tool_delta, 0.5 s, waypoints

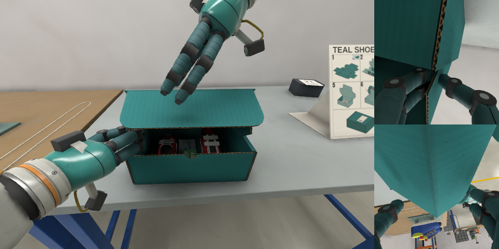R -17 66 245, -57 81 -13, 4 -13 -99, 95, tips 0 -57 146, 12 56 147, -12 56 147. L -112 163 244, 32 16 93, -95 11 30, 0, tips 0 10 144, 12 -4 145, -12 -6 146. Base. Head 0 32. Camera 1061, 0 52 85, 100 0 0

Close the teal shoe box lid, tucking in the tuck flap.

R506501507503501498490t500506500i500496500m500496500 L502502500500501500501t500500499i500501500m500501500 B500500500
